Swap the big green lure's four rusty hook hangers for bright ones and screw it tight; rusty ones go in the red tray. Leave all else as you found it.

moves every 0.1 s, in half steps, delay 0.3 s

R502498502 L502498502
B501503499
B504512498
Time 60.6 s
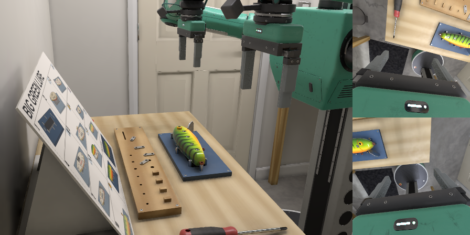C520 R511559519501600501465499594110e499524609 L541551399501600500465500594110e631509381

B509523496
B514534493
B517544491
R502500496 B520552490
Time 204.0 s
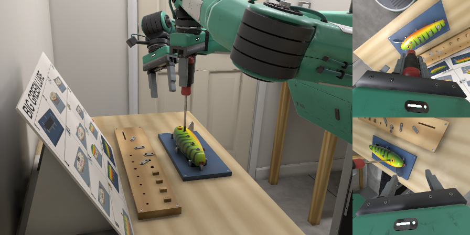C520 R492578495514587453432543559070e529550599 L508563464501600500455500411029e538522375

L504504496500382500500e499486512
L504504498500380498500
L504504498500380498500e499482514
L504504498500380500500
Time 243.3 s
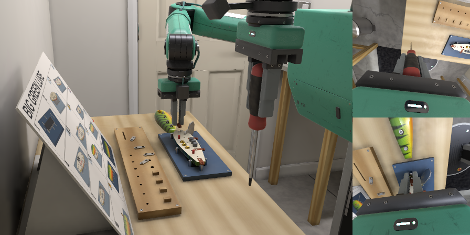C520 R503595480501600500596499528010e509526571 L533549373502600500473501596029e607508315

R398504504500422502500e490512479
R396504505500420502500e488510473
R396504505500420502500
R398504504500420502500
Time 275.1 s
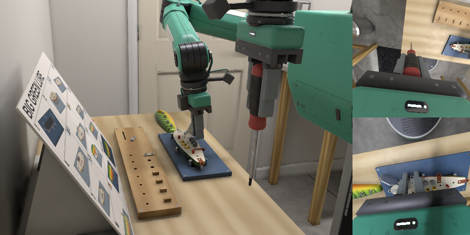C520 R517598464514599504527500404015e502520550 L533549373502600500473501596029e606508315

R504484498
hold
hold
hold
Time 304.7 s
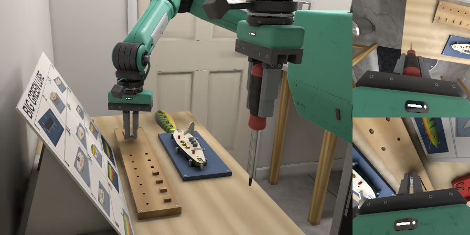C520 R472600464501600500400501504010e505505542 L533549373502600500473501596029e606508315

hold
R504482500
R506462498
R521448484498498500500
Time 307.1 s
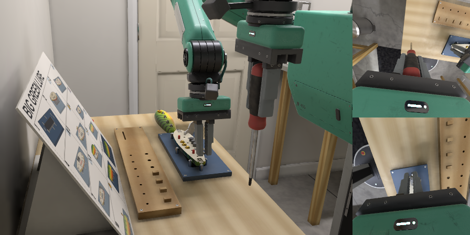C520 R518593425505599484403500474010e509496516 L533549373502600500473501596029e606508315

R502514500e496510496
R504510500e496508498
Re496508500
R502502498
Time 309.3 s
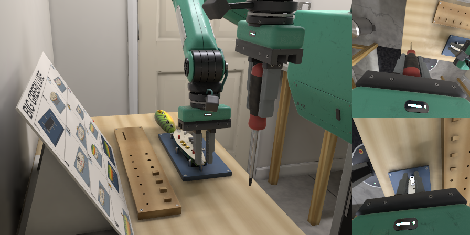C520 R518598425504599487403500474016e510494511 L533549373502600500473501596029e606508315

hold
hold
hold
hold
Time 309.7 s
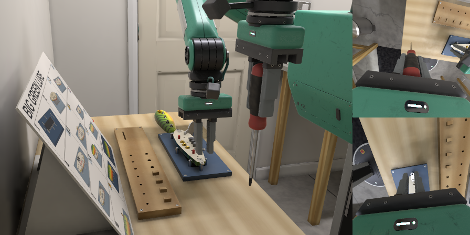C520 R518591425504599486403500474016e511491513 L533549373502600500473501596029e606508315

R499498514500484502540
R493494533500464506540
R485492557501440508540
R480488578501420508500
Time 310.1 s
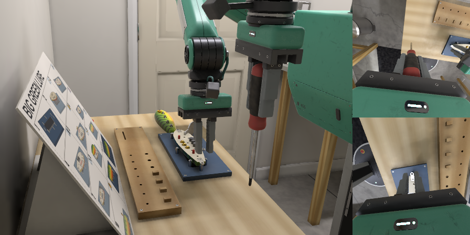C520 R518591425504599486403500474016e511491513 L533549373502600500473501596029e606508315

R477488588501412510500
R477488588501408510500
R479488586501408512500
R477488586501408512500e504526594
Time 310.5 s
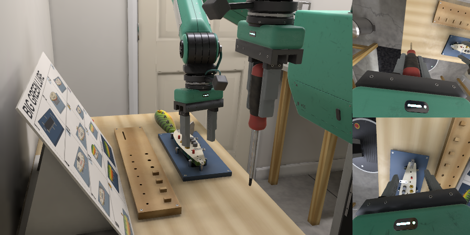C520 R514589437504599488423496437068e509494527 L533549373502600500473500596029e606508315

R477488588501408510500e510526594
R477492588503408508500e514530593
R477496588503406508500
R475498586503406508500
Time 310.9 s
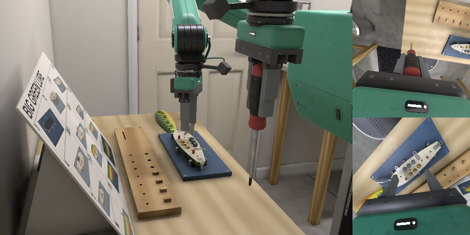C520 R510587454504600491472492404068e509499548 L533549373502600500473500596029e606508315

R477500586502408506500
R477504588502408506500e529536580
R477506588502406506500e532534576
R477506588502406504500e536532571
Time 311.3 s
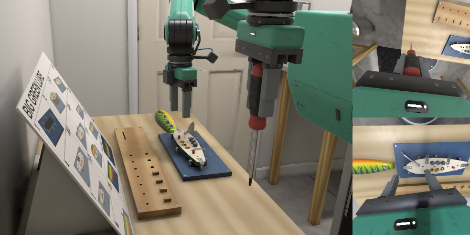C520 R504586474503600494541493409068e513505568 L533549373502600500473500596029e606508315

R477506586504408504500
R477508584504410506500
R480528572502422504500
R485546555502440502500
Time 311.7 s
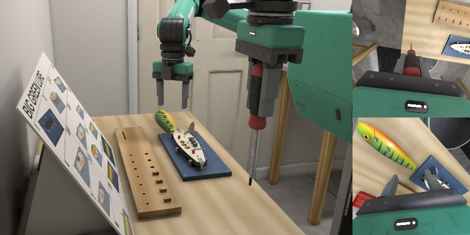C520 R498587496503600497594496465068e521512585 L533549373502600500473500596029e607508315

R492550531502466502500
R501540508
R504522498
Re496498496
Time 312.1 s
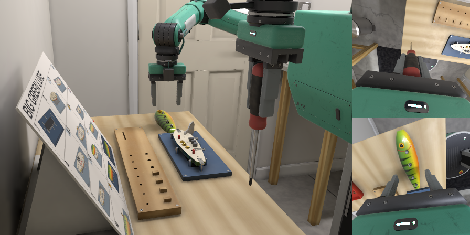C520 R494593512502600500598498522068e528520597 L533549373502600500473501596029e607508315

hold
hold
R502516498
R502534498
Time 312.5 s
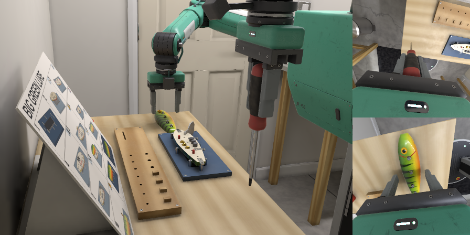C520 R493599514501600500596499526068e528522597 L533549373502600500473500596029e607508315

R504536500
R504528500
R504518498
R504512498
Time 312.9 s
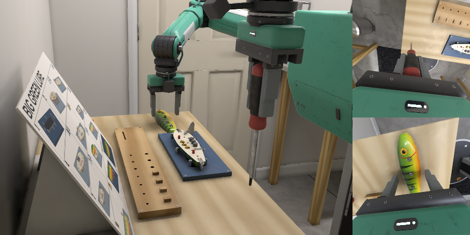C520 R493602513501600500597499526068e527523596 L533549373502600500473501596029e607508315

hold
hold
hold
R502498498500500500460
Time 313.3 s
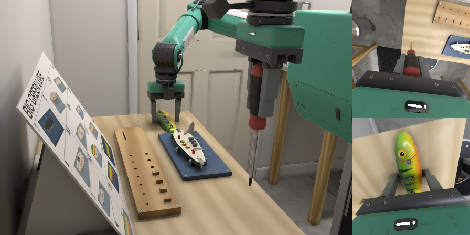C520 R494607514501600500597499526068e526525596 L533549373502600500473501596029e607508315

R502498498500500500460
R502500500500500500460
R504500500500500500490
R504496500500500500490
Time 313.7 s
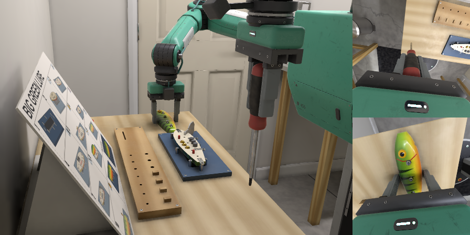C520 R494607514501600500597499526062e526525596 L533549373502600500473501596029e607508315

R502490498500500500490
R502480498
R504470498
R504472500
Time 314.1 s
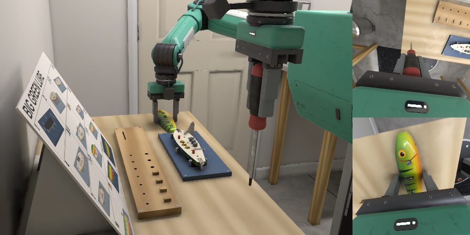C520 R494607514501600500597499526055e527525596 L533549373502600500473501596029e607508315

hold
R502496498
hold
hold
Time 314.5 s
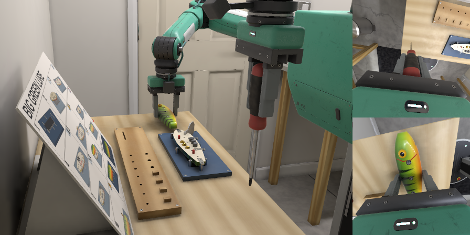C520 R494602514501600500597499526055e528523597 L533549373502600500473500596029e607508315

hold
R504480500e500490496
R504460496
R504442474
R506440449
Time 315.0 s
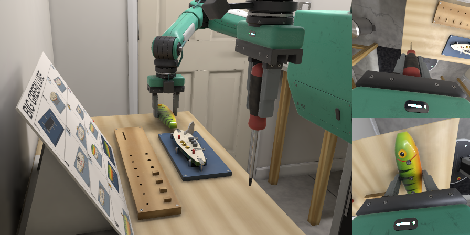C520 R493602514501600500597499526055e528523597 L533549373502600500473501596029e607508315

R506462421
R506490401e441476415
R507504391e440478405
R509504391
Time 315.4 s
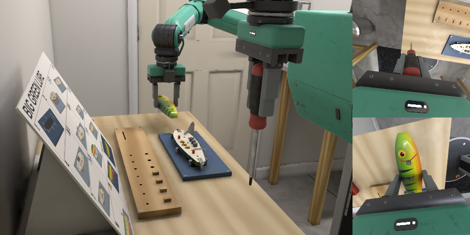C520 R494592510501600500597499526055e526518593 L533549373502600500473501596029e607508315

R509504393
R510504397
R508504421
R506502449
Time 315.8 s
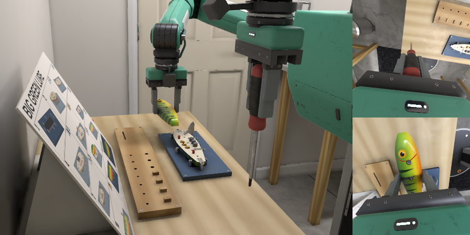C520 R494590489501600501597498526055e513512574 L533549373502600500473501596029e607508315

R504500478
R503498494e497500492
hold
hold
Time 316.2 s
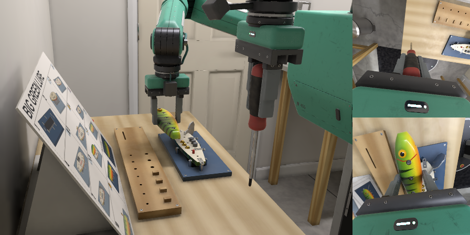C520 R495591469501600501597499526055e507512558 L533549373502600500473500596029e606508315

R522500480
R545500460
R563502443
R569504438
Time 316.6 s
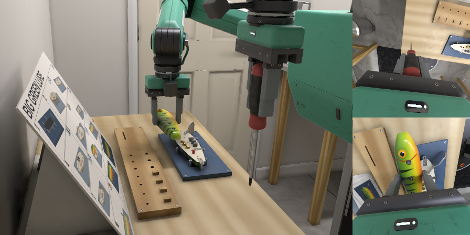C520 R495591468501600500597499526055e506511557 L533549373502600500473501596029e606508315

R552510454
R528518478
R509520493
R504516500e498510498
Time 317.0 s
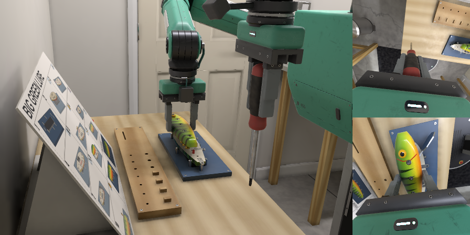C520 R507591457501600500597499526055e504510545 L533549373502600500473501596029e607508315

hold
R504500498
hold
hold
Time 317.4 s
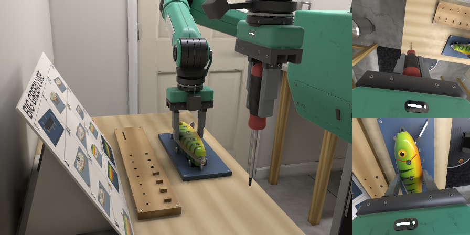C520 R510595455501600500597499526055e503511542 L533549373502600500473501596029e606508315

hold
R500502500500498500500
hold
R502502500
R504502498500502500500
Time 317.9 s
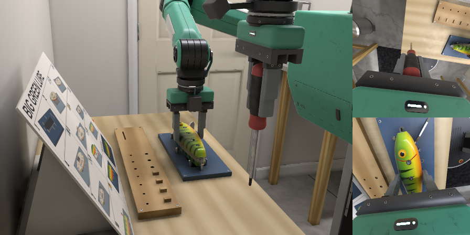C520 R510596454501600500597499526055e503511542 L533549373502600500473500596029e606508315

R506502498
R506502498500502500500
R504502498
hold
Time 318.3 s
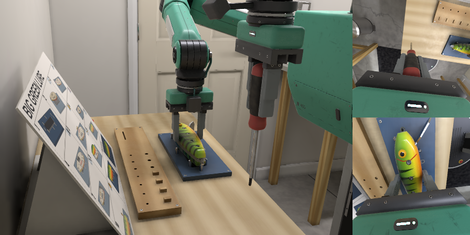C520 R509596455501600500596499527055e503511542 L533549373502600500473501596029e606508315

R500500498500498502500
R500500500500496502500
R502502500500498500500
R504506500500502500500
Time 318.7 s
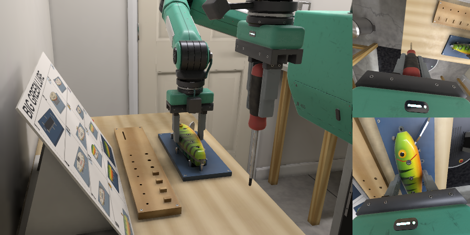C520 R510597454501600500597499526055e503512541 L533549373502600500473501596029e606508315

R504508498
R504508498
R504506498
hold
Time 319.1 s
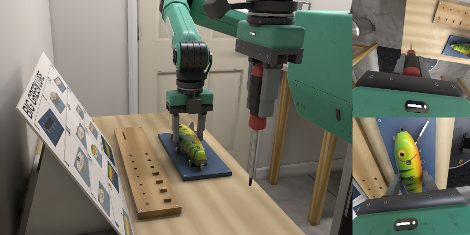C520 R510597455501600500596499526055e503512541 L533549373502600500473501596029e606508315

hold
R504502500500500500516
hold
hold
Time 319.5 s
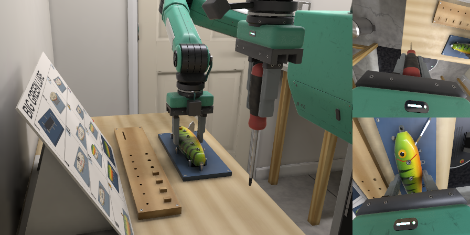C520 R510598454501600500597499526055e503512541 L533549373502600500473501596029e606508315

hold
R502490498
R502472498
R500448500500496500500
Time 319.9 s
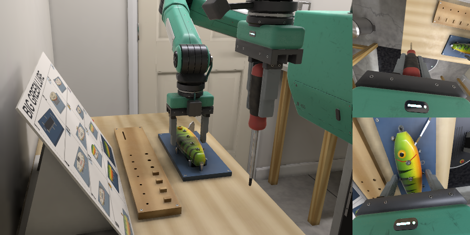C520 R510599454501600500597499526071e503513541 L533549373502600500473501596029e606508315

R498422506498490502500
R492422519493472507500 L501500508500496502500
R483446538487444513500e519496579 L496500526500490502500
R474472550483424517500e520518601 L488500553500482500500
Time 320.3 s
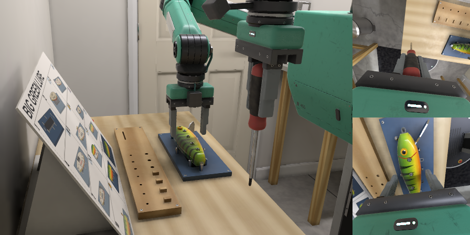C520 R510593455501600500596499527071e504510542 L533549373502600500473500596029e606508315

R472488554481418518500e525536608 L479500580500472500500
R472496554481416518500e529548610 L474500594500466500500
R474496554482416520500e537550605 L474498598500464500500
R478494552482418520500 L476498598502464502500
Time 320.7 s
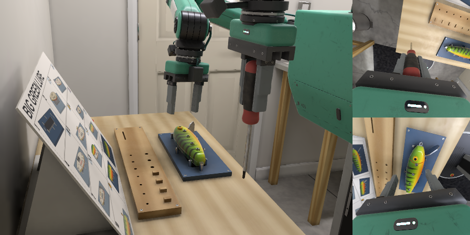C520 R505580463493599488574513566071e508507558 L531549381501600500463501593029e602506317

R480496552484418519500 L476500598502464502500e417462569
R478494554484416519500 L474502598502466502500e418460577
R478496554482416520500 L472506599500468502500e419466583
R479496556481418518500 L474508600500468500500e421474587
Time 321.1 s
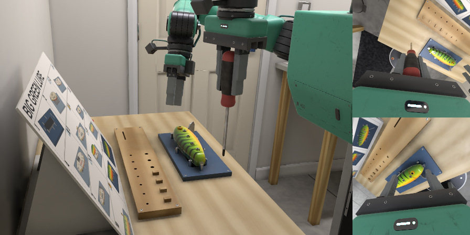C520 R499579476494595469520532593071e516517581 L525549403501600500440501580029e587497328

R480496554483418517500 L474510598502470500500e425480588
R486496545485430515500 L474512596502470502500e429484590
R491496531489450513500 L474512596502470502500e432488596
R495498518495470508500 L474512596500472502500e436492600
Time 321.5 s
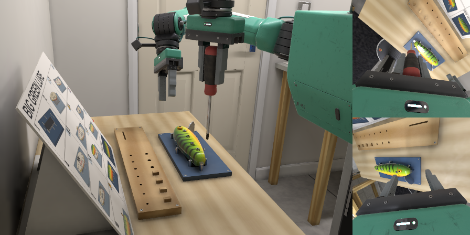C520 R495579487503590456466542584071e527527597 L519550422501600499424502565029e572489344

L476514594500470502500e440498601
R504498500500498500500 L482522574502470502500e453504582
R504498498 L491530537502474500500e468510549
L500526506502480500500
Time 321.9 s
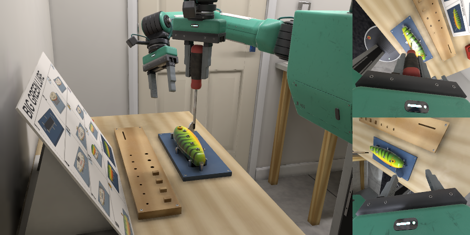C520 R492578495514586452432544559071e531531602 L512553447501600499410501544029e560485363

L504514496
hold
hold
hold
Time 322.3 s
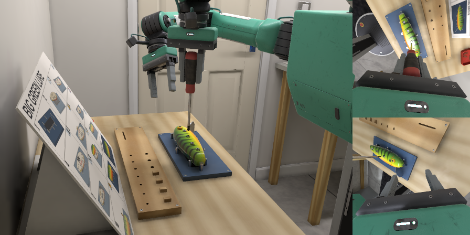C520 R492578495514586452432544559071e531531602 L510559454501600500404501527029e555484373

hold
L504510498
L504518498
L502518500
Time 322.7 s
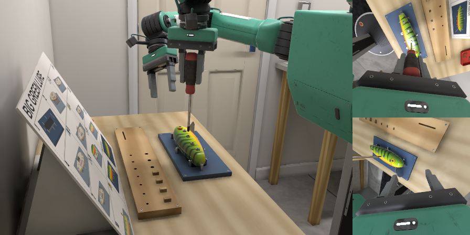C520 R492578495514586452432544559071e531531602 L510559454501600500404501527029e555485372

L502512500498508502500
L504506498500546502500
L504504496500588500500e476542496
L502504494500610498500
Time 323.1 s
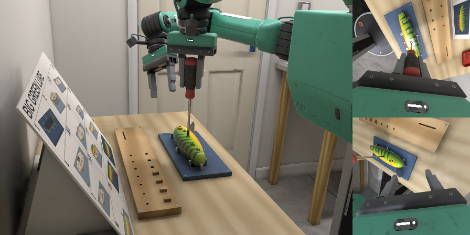C520 R492578495514586452432544559071e531531602 L510562454501600500404501528029e554486373

L502502496500614500500e474546498
L504502498500612500500
L504502498500612500500e476542502
L504502498500612500500
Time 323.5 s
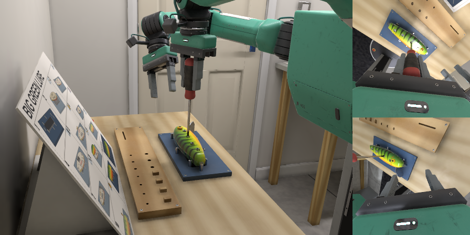C520 R492578495514586452432544559071e531531602 L510562454501600500441501580029e551492370

L502504496500614500500e478542504
L502504496500612500500
L502504498500612500500
L502504498500612500500e481540508
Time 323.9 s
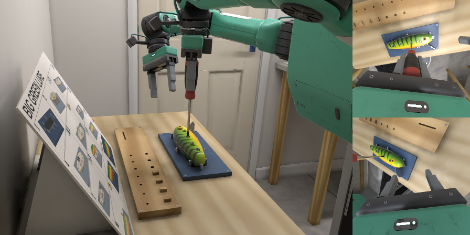C520 R492578495514586452432544559071e531531602 L511562454500600499520501598029e548499368

L502504498500614500500
L502504498500614500500e485534507
L502504498500612500500
L504504498500612500500e485532511
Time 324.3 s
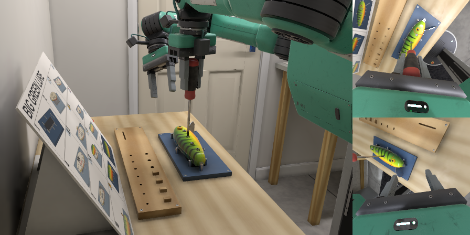C520 R492578495514586452432544559071e531531602 L510563454501600500587500550029e546507366

L504504498500612500500
L502504500500614500500e485530513
L502502500500612498500
L504504500500612500500
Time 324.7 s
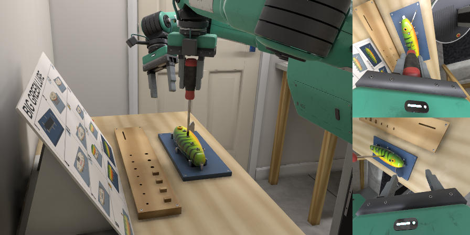C520 R492578495514586452432544559071e531531602 L510563454500600500595500468029e544512366

L504504498500614500500e487526513
L504502498500614500500
L504504498500612500500
L504502500500612500500e488520519
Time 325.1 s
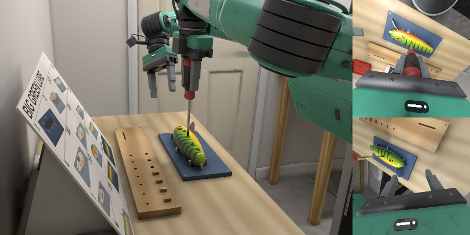C520 R492578495514586452432544559071e531531602 L510563454500600500539500408029e542518366

L502502500498604498500
L502494500498566498500
L502486498500516500500
L504488498500454502500
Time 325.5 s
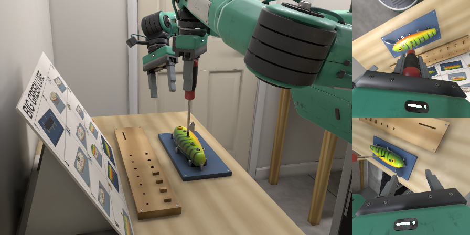C520 R492578495514586452432544559071e531531602 L510563454500600500467500406029e541522366

L504494498500406500500e499484510
L504498496500386500500
L502498496500382500500e501480508
L504500498500382500500
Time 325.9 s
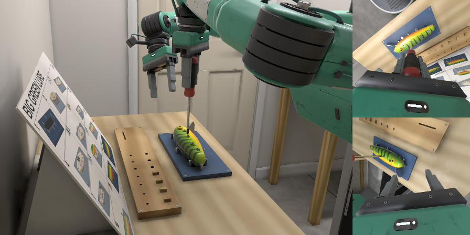C520 R492578495514586452432544559071e531531602 L510561454501600499463500407029e541522367

L504498498500382500500
L504500498500380500500e501480510
L506500496500380500500
L506498498500382502500e503476510
